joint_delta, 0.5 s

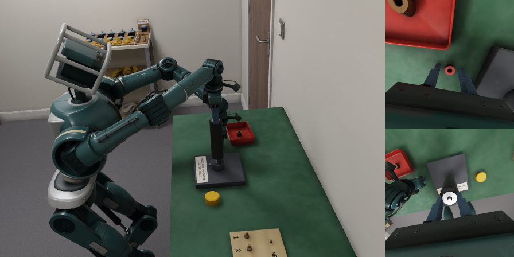R joints 119 1 -106 57 -58 94 -128, 521 8 265, 0 0 -100, 1 -100 0, 33. L joints 101 26 -123 76 -72 66 -137, 547 179 16, 0 0 -100, 1 -100 0, 44. Torso joints 322. Base. Camera 463 -1280 1015, -2 85 -52, 100 -2 -8

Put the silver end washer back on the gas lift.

R500500500500500500500539 L499500500501498498498460 B500500500
